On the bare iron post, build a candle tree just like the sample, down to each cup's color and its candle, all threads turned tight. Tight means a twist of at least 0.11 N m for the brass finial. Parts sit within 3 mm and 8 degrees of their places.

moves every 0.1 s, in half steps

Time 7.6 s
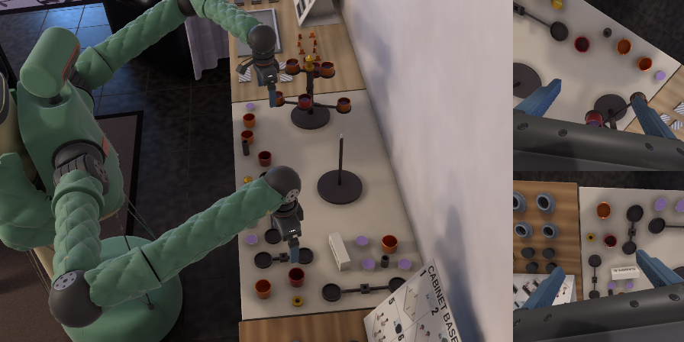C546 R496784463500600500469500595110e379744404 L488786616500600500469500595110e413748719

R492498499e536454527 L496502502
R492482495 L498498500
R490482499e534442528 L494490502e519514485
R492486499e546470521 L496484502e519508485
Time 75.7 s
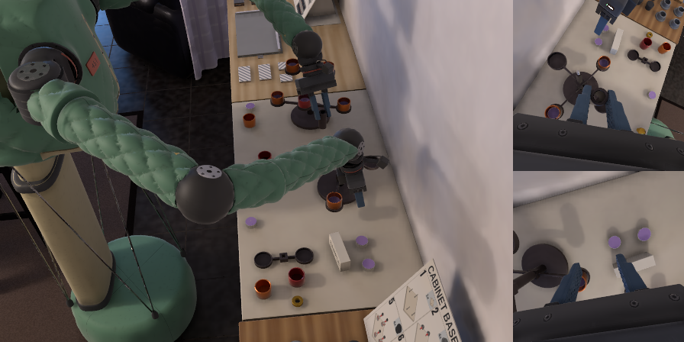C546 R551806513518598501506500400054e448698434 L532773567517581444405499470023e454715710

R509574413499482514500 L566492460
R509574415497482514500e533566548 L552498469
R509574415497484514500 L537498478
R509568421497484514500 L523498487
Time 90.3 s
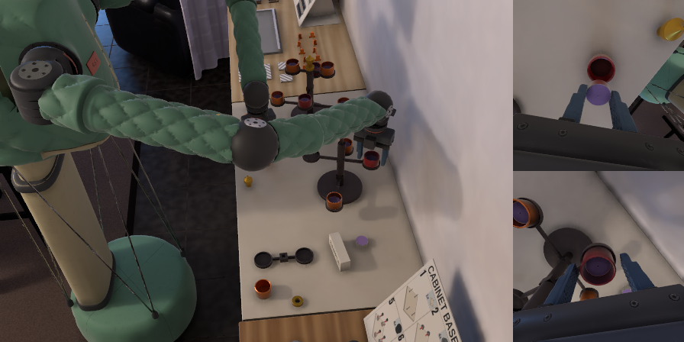C546 R566809556500600500588500452065e472705476 L480829604500600500405500469035e450719716

R498478500
R498466498498502500500
R494458496498504500476
R483464487498506500500
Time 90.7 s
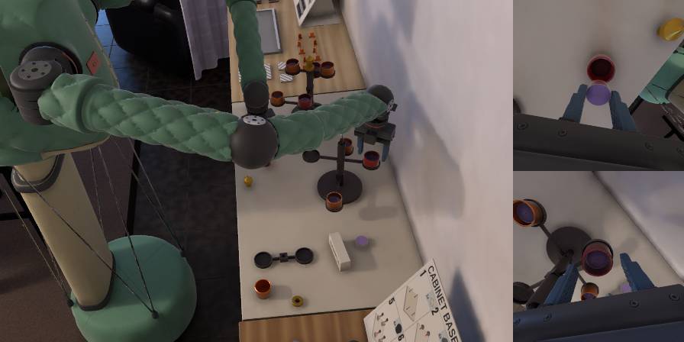C546 R566803556500600500587500450065e471701474 L480829604500600500405500469035e450719716

R468480474498510500500
R453492459496518502500
R439498448494522504500
R426510436494526504500
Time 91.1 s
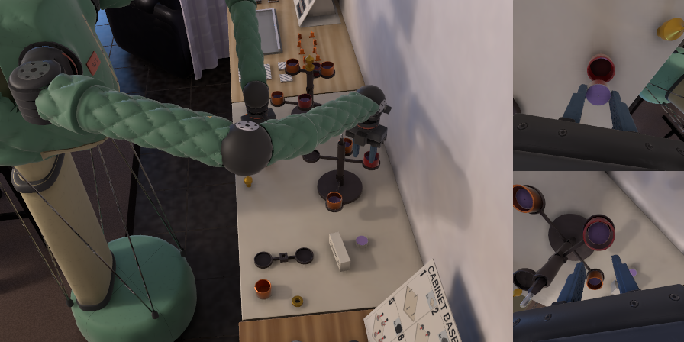C546 R557800548498600498581500441041e467698464 L480829604500600500405500469035e450719716

R420520429494530504500e489526477
R418528429492532506500e489530481
R420532433492532508500e491530487
R418540433494532508500
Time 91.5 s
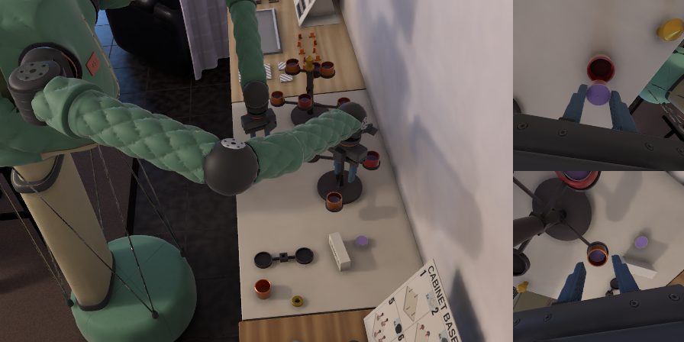C546 R541805534494600494566500425041e460697450 L480829604500600500405500469035e450719716

R420544433494532506500
R420544433494532506500
R422544435494530508500
R420546433496530508500
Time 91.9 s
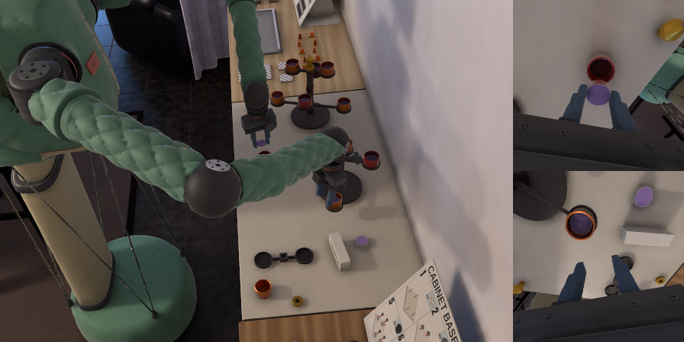C546 R525814520488599493547500412041e451700437 L480829604500600500405500469035e450719716

R418548435496530508500
R420546435496532508500e485536485
R424544436496530508500
R426542438496528508500
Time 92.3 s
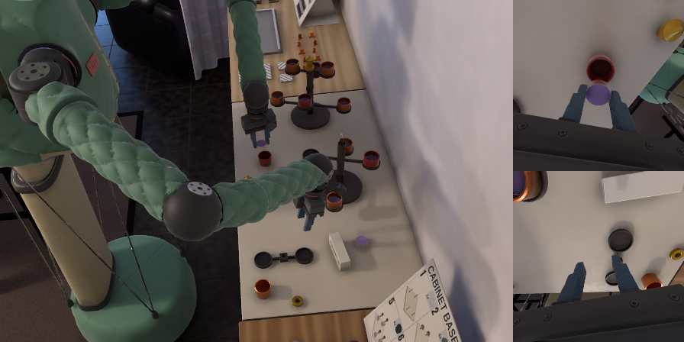C546 R508823507481598495527500404041e441703426 L480829604500600500405500469035e450719716

R428540442498528508500
R439536452498524508500
R451530459498518506500
R464520472498512504500
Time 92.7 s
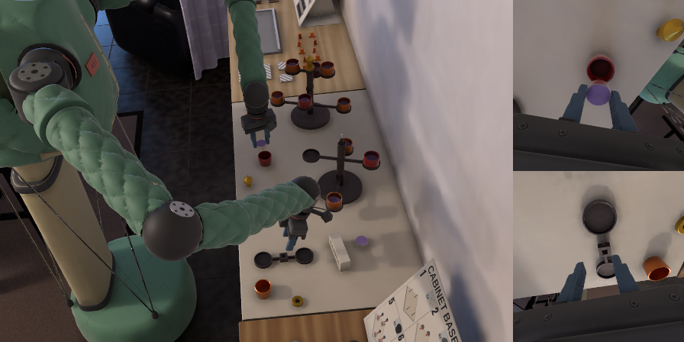C546 R496831496475597498510500400041e432707418 L480829604500600500405500469035e450719716

R475512481498508502500
R485506491
R494502498500502500500
R498500500
